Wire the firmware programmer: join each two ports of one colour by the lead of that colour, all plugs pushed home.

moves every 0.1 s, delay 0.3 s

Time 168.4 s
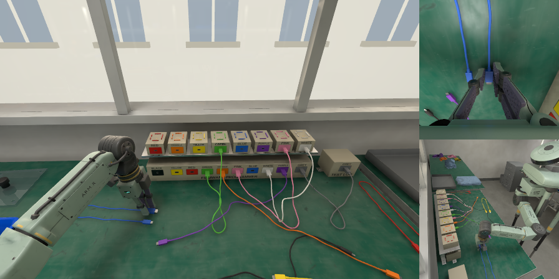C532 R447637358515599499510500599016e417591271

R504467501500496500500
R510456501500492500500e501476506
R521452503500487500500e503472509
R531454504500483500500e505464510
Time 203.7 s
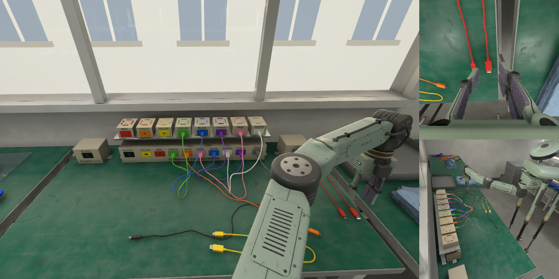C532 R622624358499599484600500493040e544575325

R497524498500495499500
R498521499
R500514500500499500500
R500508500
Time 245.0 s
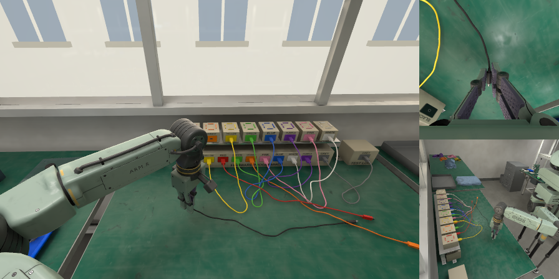C532 R482621351495600503437500422010e423564282

R454498535501527501500e503506509
R454499537501526501500e505505512
R453500540501524501500e509504519
R457504542500520501500
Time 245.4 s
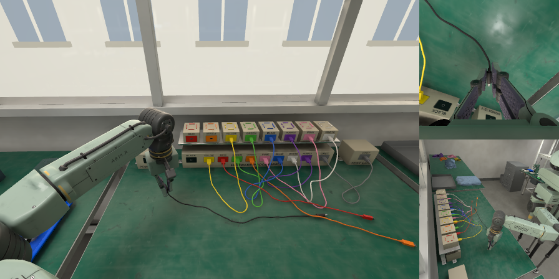C532 R462620366498600505410500457010e423569282

R467509541501514501500
R478513539501508501500
R488514534
R496514528501501502500
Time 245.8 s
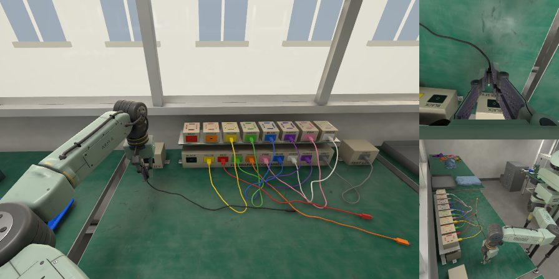C532 R442620382500600505400501490010e427571291

R500511520
R501507513
R500503506
hold
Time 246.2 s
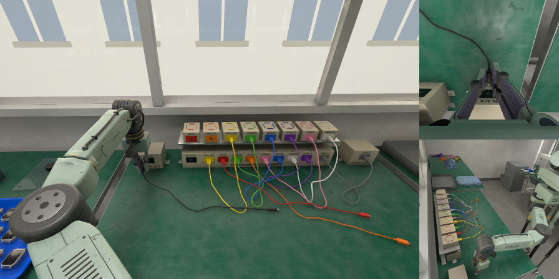C532 R436625397500600505400501498010e435575303

hold
hold
hold
hold
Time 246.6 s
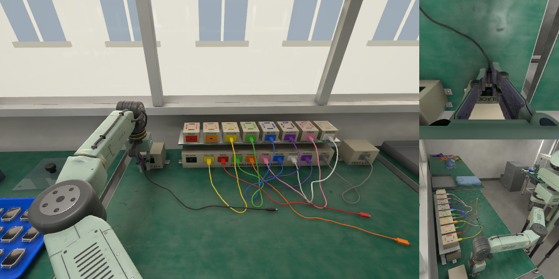C532 R436627400499600506400500498010e438576306

R501500505500500499500
R501500508
R501501508
R500500507
R499500506
R499500505
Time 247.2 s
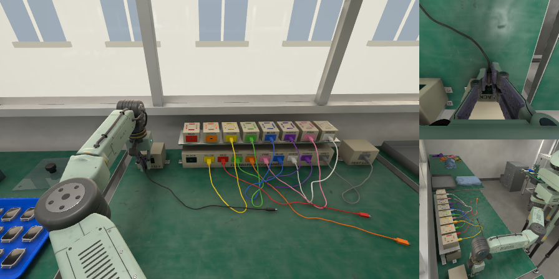C532 R436627402501600506400501498010e439576308

R501501506
R501500506
R501501505
hold
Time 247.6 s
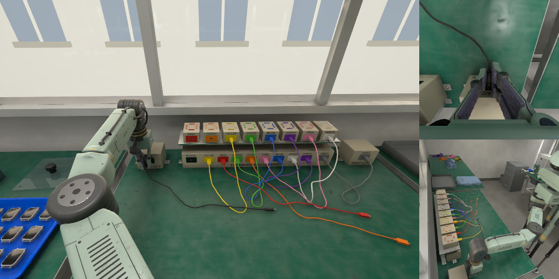C532 R436627404500600506400501497010e442576311

hold
R501501506
R501501508
R501501508
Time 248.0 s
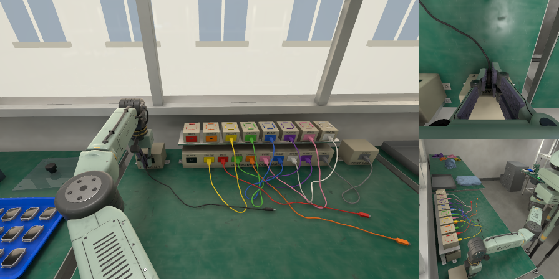C532 R436627405500600505400500497010e444576313

R501501508
hold
hold
R501501503
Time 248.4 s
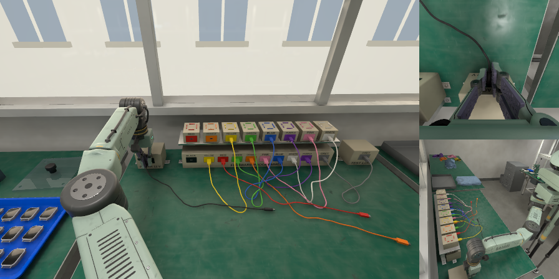C532 R436627406500600505400501497010e446576314

R501501500e490498490
R501501499e493497494
R501500499
hold
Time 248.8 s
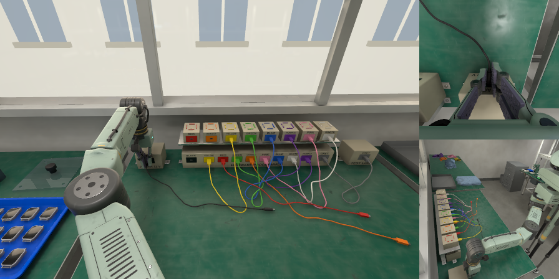C532 R436627406500600505400500497010e446576314

hold
R501500499500500500510
hold
hold
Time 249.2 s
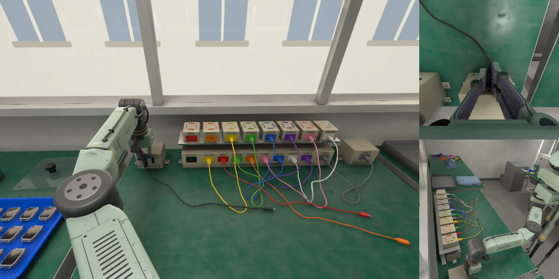C532 R436627406500600506400500497010e444575312

hold
hold
hold
R501492497
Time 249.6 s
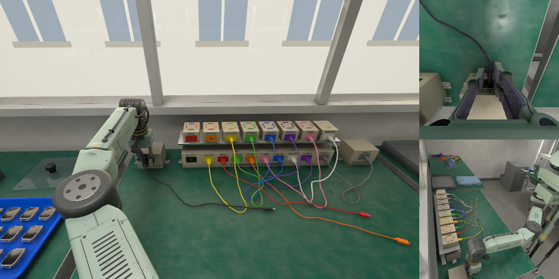C532 R436627406500600506400500497020e444575312

R506484492500501500520
R522480485500503500500
R538481479500506500500e483490481
R550485477500511500500e485491481
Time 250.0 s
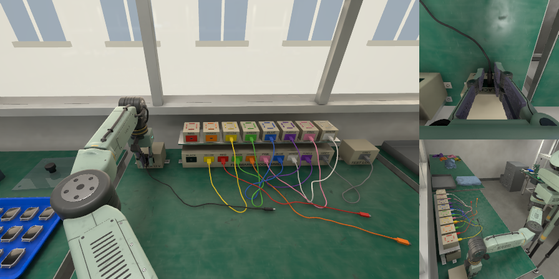C532 R437624404500600507400500498020e442573310

R557489476501515499500e488494485
R557490477501519499500e493496491
R557487478500523499500e498496496
R557483478500526499500e502494501
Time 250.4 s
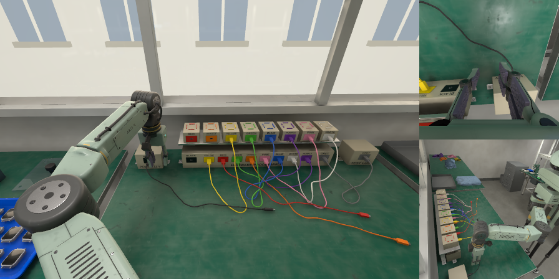C532 R454618396500600508401499510040e437571304

R555480478500526498500e504493503
R555478478501528498500e507494507
R553478479501529498500e509494509
R555481479501530498500e512495512
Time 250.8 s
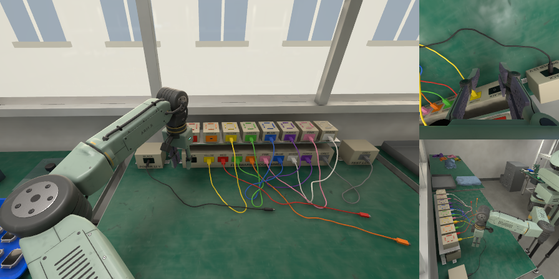C532 R481610385504600508412500548040e435568302

R557486479500530498500e515497515
R556495479500528498500e516502517
R556502478500527498500e517505518
R555511479500525498500e519507519
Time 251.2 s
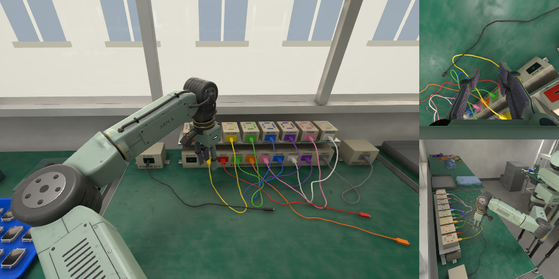C532 R502603376509599508436500577040e438565305

R556518479500524498500
R551525480500521499500
R547530482500518499500e520517518
R536533486500513498500e515517513
